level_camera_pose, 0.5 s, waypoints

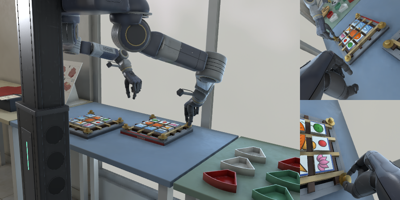R 198 443 1433, -3 100 1, -22 -2 97, 4, tips 15 34 124, 16 61 125, 7 45 63, -10 43 56, -22 42 51. L -92 368 1646, 0 100 0, -68 0 73, 13, tips 15 -27 125, 15 -67 125, 6 -44 74, -10 -40 66, -21 -39 59. Base. Camera 491, 1 23 97, 100 -2 0
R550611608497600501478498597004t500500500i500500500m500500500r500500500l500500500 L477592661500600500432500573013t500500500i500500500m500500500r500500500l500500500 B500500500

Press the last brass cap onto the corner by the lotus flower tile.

R550613608497600501478498597000t500509498i501492498 Lt500499500m500500499l500500499
